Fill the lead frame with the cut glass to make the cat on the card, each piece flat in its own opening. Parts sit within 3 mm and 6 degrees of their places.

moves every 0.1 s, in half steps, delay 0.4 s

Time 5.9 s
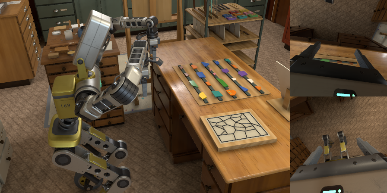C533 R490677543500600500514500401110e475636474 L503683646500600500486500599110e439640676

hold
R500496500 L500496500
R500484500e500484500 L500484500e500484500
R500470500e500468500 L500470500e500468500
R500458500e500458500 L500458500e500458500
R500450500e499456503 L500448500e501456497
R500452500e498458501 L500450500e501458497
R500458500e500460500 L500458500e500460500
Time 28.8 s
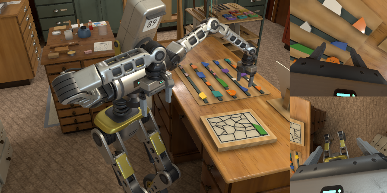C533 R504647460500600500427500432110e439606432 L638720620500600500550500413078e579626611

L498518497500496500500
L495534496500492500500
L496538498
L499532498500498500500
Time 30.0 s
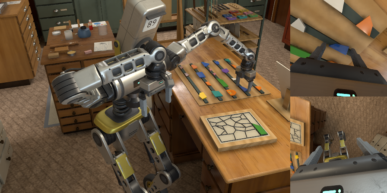C533 R504647460500600500427500432110e439606432 L638728619500600500553500415066e580630611

hold
L500486500
L498470497500502500500
L490464478500514500500
L479466456500528500500
L465470432500548500500
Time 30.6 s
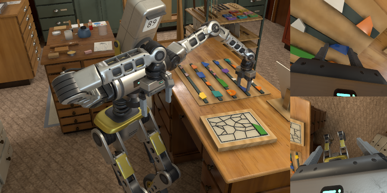C533 R505647460500600500427500432110e439606432 L638727619500600500553500415061e580629611

L456474412500562500500
L450484397500566500500
L447492392499568503500
L443498390499568503500e496468470
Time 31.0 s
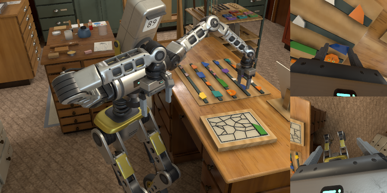C533 R505647460500600500427500432110e439606432 L633719610500600500534500406061e577619609

L443500390498568501500
L443500390498568501500
L441500391498566501500
L436502394498566501500
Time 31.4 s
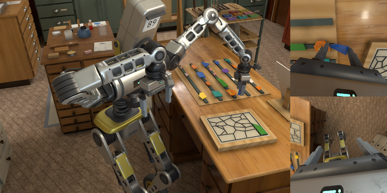C533 R505647460500600500427500432110e439606432 L622717587500600501484501401061e575610603

L434504398498566501500
L434510411498556501500
L441516426498544501500e520508463
L454516445498528501500e519518482
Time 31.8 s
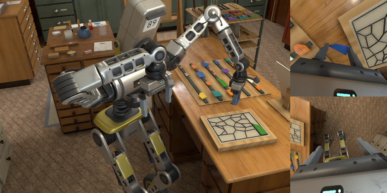C533 R505647460500600500427500432110e439606432 L609717563500600500437500422061e577607595

L469512467498514501500e515520498
L485506486e507512505
L495502496e502504503
L502500499500500500500e501502502
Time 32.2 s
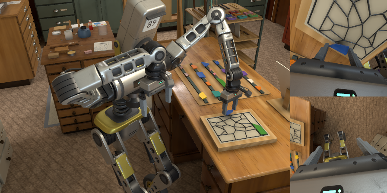C533 R504647460500600500427500432110e439606432 L597720547500600500415500448061e581607587

L502500499
hold
hold
hold
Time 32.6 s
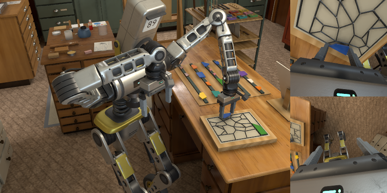C533 R504647460500600500427500432110e439606432 L595721545499600500414499450061e582609587

L501506502
L501512502
L500514500
L500514500
L500508500
L500504500499500498510
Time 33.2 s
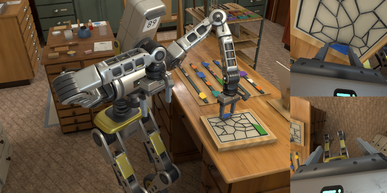C533 R504647460500600500427500432110e439606432 L595722545500600500413500450061e582610587

L500500500499500498505
hold
hold
hold
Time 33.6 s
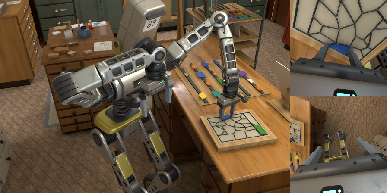C533 R505647460500600500427500432110e439606432 L595724545500600500414500450062e583611585

hold
L500488500
L502474503500498500500
L514472520500486500500
L529478541501468502475
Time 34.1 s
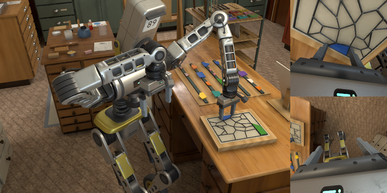C533 R504647460500600500427500432110e439606432 L595724545500600500414500450066e583610585

L543484565500450500500
L550488586502436499500
L553494603502428499500
L551498616500428500500
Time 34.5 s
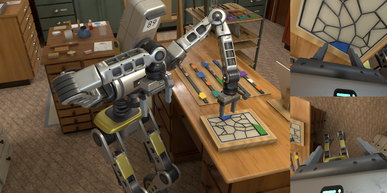C533 R504647460500600500427500432110e439606432 L597719548500600500418500443066e580608592

L545500622500428500500
L535500623502428499500
L514500624502428499500
L492498625502428499500
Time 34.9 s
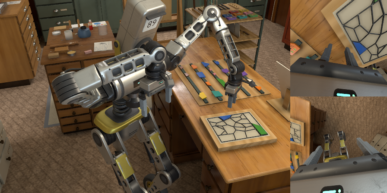C533 R504647460500600500427500432110e439606432 L608717568500600500454500411041e573608603

L470498624503428501500
L455500621501430502500
L442500615500430500500
L434500610502428499500
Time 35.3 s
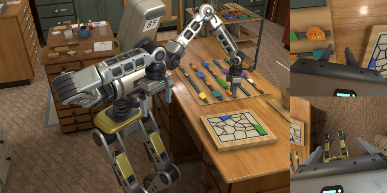C533 R505647460500600500427500432110e439606432 L613717594500600499506499400041e567607610

L424500604503428501500
L418500598501428502500
L414500594500428500500
L411500593500430500500
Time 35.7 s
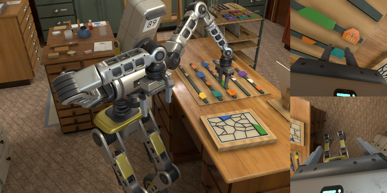C533 R505647460500600500427500432110e439606432 L602717620500600499557499418041e558604615

L408500593501430502500
L411504589501430502500
L420508581501440502500
L430512571501454502500
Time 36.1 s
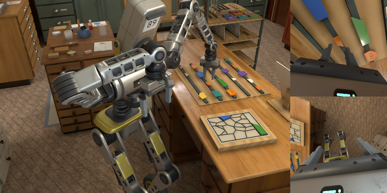C533 R504647460500600500427500432110e439606432 L584717641501600500592499460041e548603620

L449510551501472502500
L466508533501484502500
L484504516
L496502505
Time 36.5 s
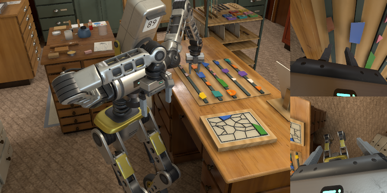C533 R504647460500600500427500432110e439606432 L565718660500600500600500507041e540606625

hold
hold
hold
L505506504500496500500
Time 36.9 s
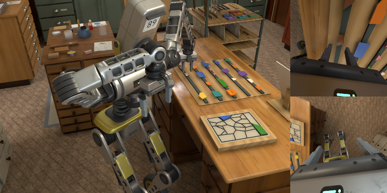C533 R504647460500600500427500432110e439606432 L559720666500600500598500517041e539607627

L508514509500490500500
L508522509500490500500
L506526506
L503528501500498500500
L500524500
L500514500
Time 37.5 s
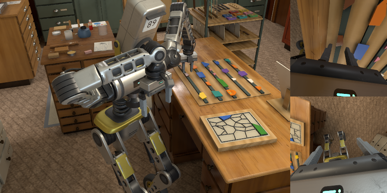C533 R504647460500600500427500432110e439606432 L560722667500600500598500522041e541610628

L501506502
L500502500
hold
L500500500500500500480
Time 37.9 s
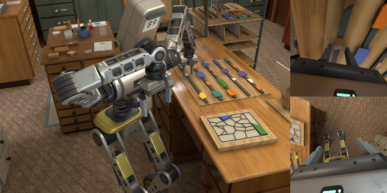C533 R505647460500600500427500432110e439606432 L560727667499600500597501523041e542613630

hold
L500500500
hold
hold
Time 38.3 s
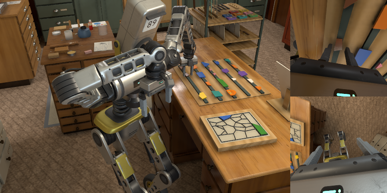C533 R504647460500600500427500432110e439606432 L560728667500600500597500523041e542614630

L500500500500500500497
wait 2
L500484500
L502470496e485478490
L515464482500508500500e491472484
L532466463500518500500e507468475
L552470442500530500500e520466467
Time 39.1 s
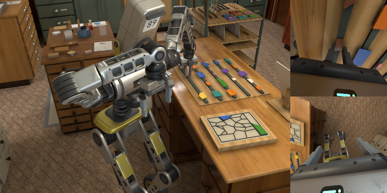C533 R505647460500600500427500432110e439606432 L560728667500600500597500523024e542613630

L567476424500538500500
L579484413499540498500
L585492407499542498500
L585498404500542500500
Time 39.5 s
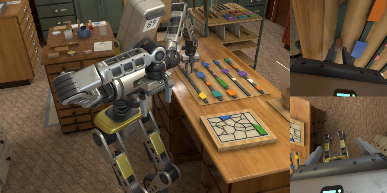C533 R504647460500600500427500432110e439606432 L565720662500600500599500514024e543606625

L585502404500542500500
L583502403500540500500
L581500400497540499500
L573500395497542499500
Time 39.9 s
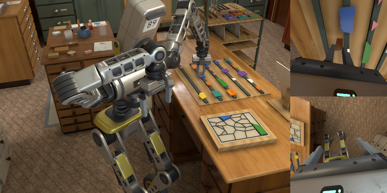C533 R504647460500600500427500432110e439606433 L583717643500600501599500483024e553602616

L566500390499542498500
L557500384500542500500
L549500381500542500500e537506460
L541500379499540498500
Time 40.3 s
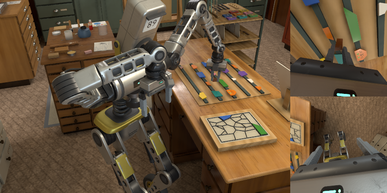C533 R505647460500600500427500432110e439606432 L601717622500600500589500454024e564602608

L532500375497540499500
L521500372498542501500
L514498372500542500500
L504500371499542498500e525508451
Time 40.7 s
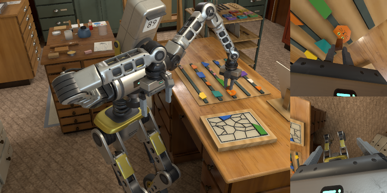C533 R505647460500600500427500432110e439606432 L613717597500600501570501428024e572603598

L495502371497542499500e523520473
L491502373498540501500e527530479
L492504375498540501500e531536473
L491510385497534499500e533538465
